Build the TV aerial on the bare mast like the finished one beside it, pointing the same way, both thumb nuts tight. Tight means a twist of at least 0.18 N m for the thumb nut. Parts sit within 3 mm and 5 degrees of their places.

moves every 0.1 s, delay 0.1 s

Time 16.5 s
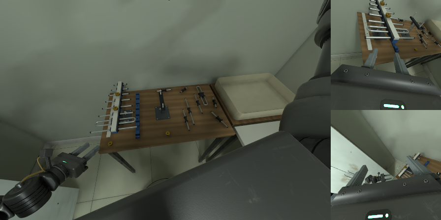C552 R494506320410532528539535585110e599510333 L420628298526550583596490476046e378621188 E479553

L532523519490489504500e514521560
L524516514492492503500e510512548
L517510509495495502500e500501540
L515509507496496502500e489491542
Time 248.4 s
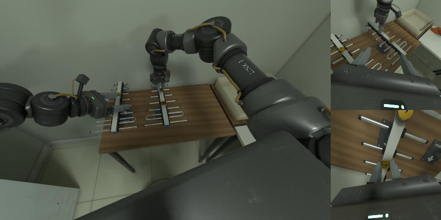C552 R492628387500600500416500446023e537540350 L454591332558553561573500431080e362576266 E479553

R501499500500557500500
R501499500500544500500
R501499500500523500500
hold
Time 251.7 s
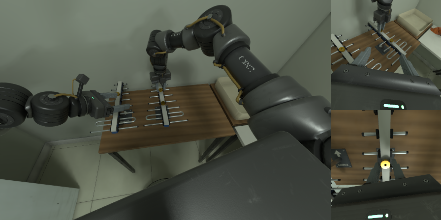C552 R492628387500600500590500544033e535534349 L454591332559553561573500431080e362577266 E479553

R500499500500442500500e500500500
R500500500500442500500e500500500
R500499500500442500500e500499500
R500500500500442500500e499500500
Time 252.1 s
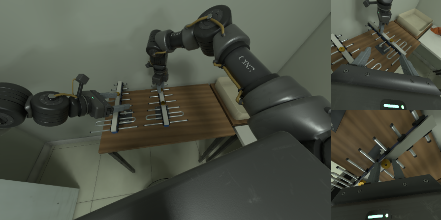C552 R492628387500600500530500595033e535534349 L454591332558553561573500431080e362577266 E479553

R500500499500442500500e499500500
R500500500500442500500e500500500
R500500500500442500500
R501500500499443500500
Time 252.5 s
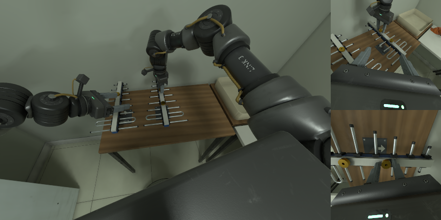C552 R491628387500600500451500587033e535534349 L454591332559553561573500431080e362577266 E479553

R500500499499445500500
R500500500500458500500
R500500500500472500500
R500500500500487500500
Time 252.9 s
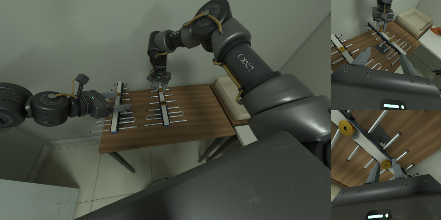C552 R492628387500600500406500533033e533530348 L454591332559553561573500431080e362577266 E479553

R500500500
hold
hold
R500500500500500500466
hold
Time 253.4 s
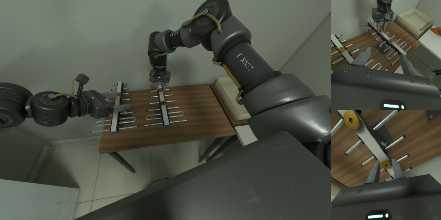C552 R492628387500600500402500522033e533530347 L454591332559553561573500431080e362577266 E479553

hold
hold
hold
hold
R501499500500513500500
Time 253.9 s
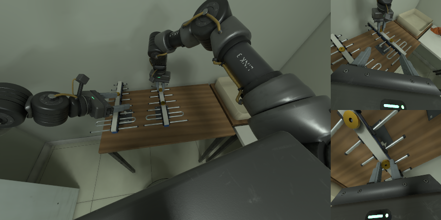C552 R491629387500600500402500522023e533530347 L454591332559553561573500431080e362577266 E479553

R501499500500535500500
R501499500500548500500
R501499499500547500500
R501499499500538500500
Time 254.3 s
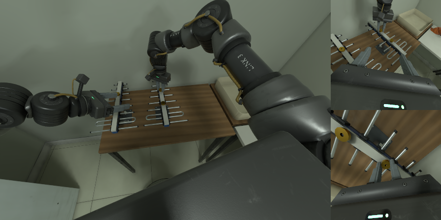C552 R492629387500600500418500557023e534532348 L454591332559553561573500431080e362577266 E479553

R501499500500528500500
R501499500500521500500
R501499500500519500500
R501499500500518500500
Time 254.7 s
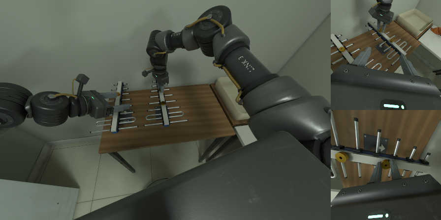C552 R492629387500600500450500587023e535535349 L454591332559553561573500431080e362577266 E479553

R501499500500518500500
R501499500500518500500
R501499500500518500500
R501499500500518500500
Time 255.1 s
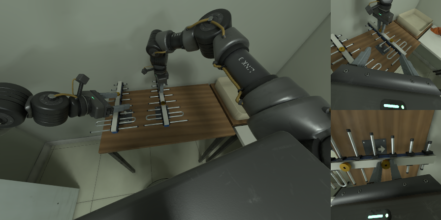C552 R492629387500600500474500597023e536537349 L454591332559553561573500431080e362577266 E479553

R501499500500519500500
R501499500500519500500
R501499500500519500500
R501499500500516500500
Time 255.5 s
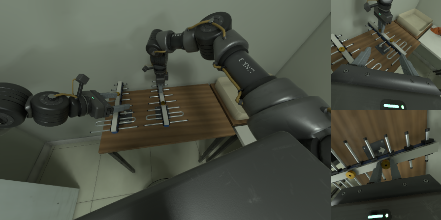C552 R492629387500600500499500600023e537538350 L454591332559553561573500431080e362577266 E479553

R501499500500512500500
R500500500500499500500
R500500500500495500500
hold
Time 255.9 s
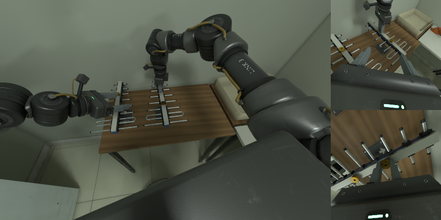C552 R492629387500600500513500599023e537539350 L454591332559553561573500431080e362577266 E479553

hold
hold
R500500500500501500500
R500500500500503500500
R500500500500505500500
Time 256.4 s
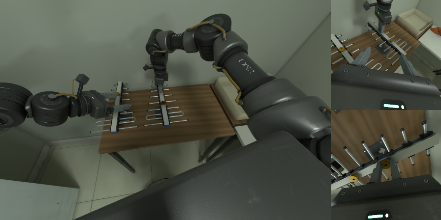C552 R492629387500600500511500599023e537539350 L454591332559553561573500431080e362577266 E479553

R500500500500505500500
R501500500500504500500
hold
hold
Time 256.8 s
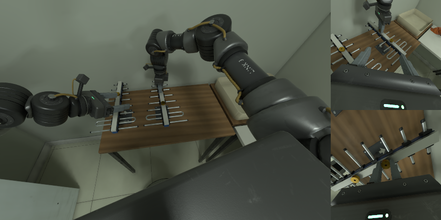C552 R492629387500600500515500599023e537539350 L454591332559553561573500431080e362577266 E479553

R500500500500504500500
R500500500500506500500
R500500500500506500500
R500500500500506500500
hold
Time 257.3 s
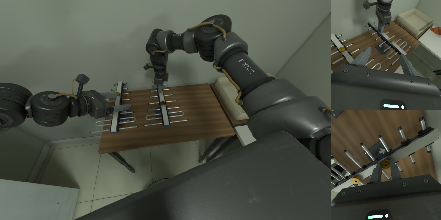C552 R492629387500600500519500598023e537539350 L454591332559553561573500431080e362577266 E479553

hold
hold
R500500500500502500519
hold
hold
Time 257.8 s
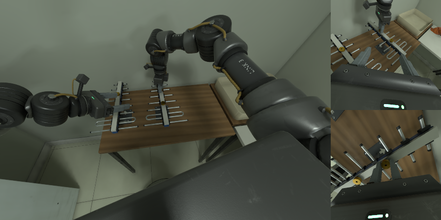C552 R492629387500600500522500598023e537540350 L454591332559553561573500431080e362577266 E479553

hold
hold
hold
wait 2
R505487498500500501500
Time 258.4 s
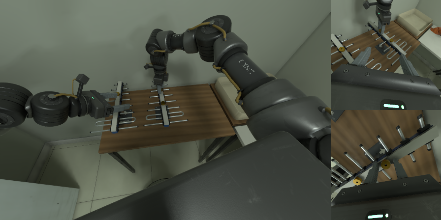C552 R492629387500600500523500597042e537540350 L454591332559553561573500431080e362577266 E479553

R512475495500500502540
R523468489502501507540
R533471483503502511540
R540475478503503514540
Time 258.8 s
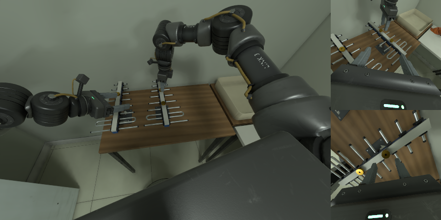C552 R498619384494600502524500597057e548534351 L454591332559553561573499431080e362577266 E480553

R542479476503503515535
R540482473504503516500
R538481471504503516500
R537479470504503516500
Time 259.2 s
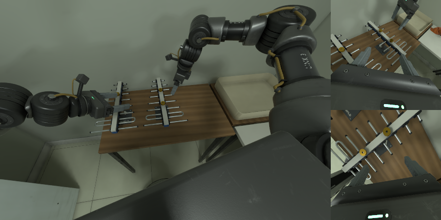C552 R514611374473596508528500596100e584533347 L454591332559553561573500431080e361577265 E479553

R538478471505504517500
R538479471505504517500
R538479472505503517500
R539479473506503518500
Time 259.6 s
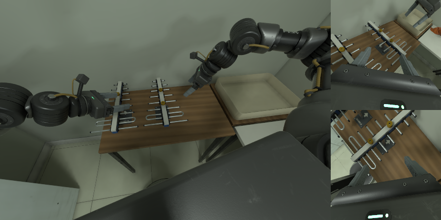C552 R529602362453586517534500594100e616538332 L454591332559553561572500431080e361577266 E479553

R540479474506503518500
R541479475506504517500
R541480475506504517500
R539481476507503516500e533528417
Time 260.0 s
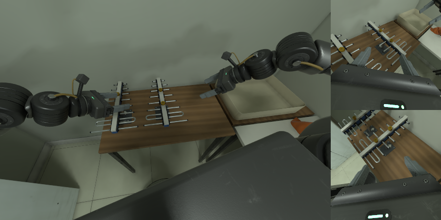C552 R545593352435570528538500592100e640547303 L454591332559553561572500431080e361577266 E479553

R536483477506503515500
R528486481505502512500
R521491486503501507500
R510495493
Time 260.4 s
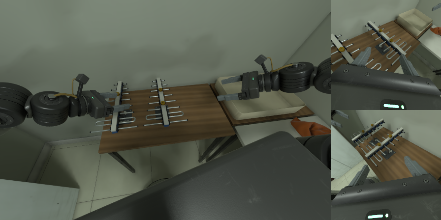C552 R559587343424554535542499591100e651557273 L454591332559553561573500431080e361577266 E479553

R503499498500500501500
hold
hold
hold
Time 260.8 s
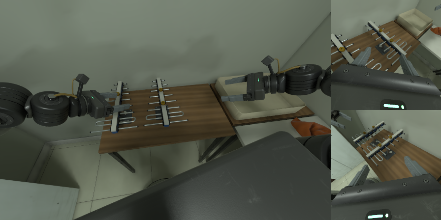C552 R561586342423553536542500591100e652559267 L454591332559553561573500431080e362577266 E479553

hold
hold
R500500500
hold
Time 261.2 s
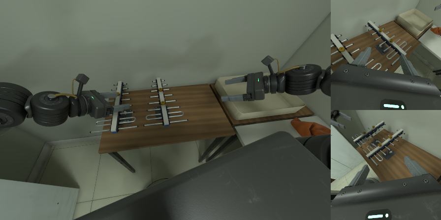C552 R561586342423553536542500591100e651559267 L454591332558553561573500431080e361577266 E479553

hold
hold
hold
hold
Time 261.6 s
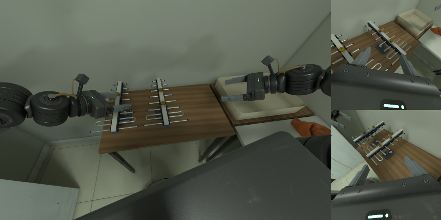C552 R561586342423553536542500591100e651559267 L454591332558553561573500431080e361577266 E479553

hold
hold
hold
hold
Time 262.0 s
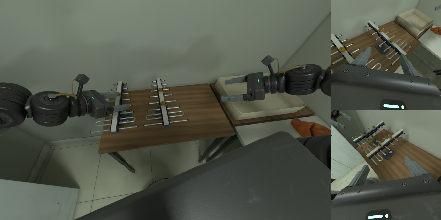C552 R561586342423553536542500591100e651559267 L454591332558553561573500431080e361577266 E479553

done
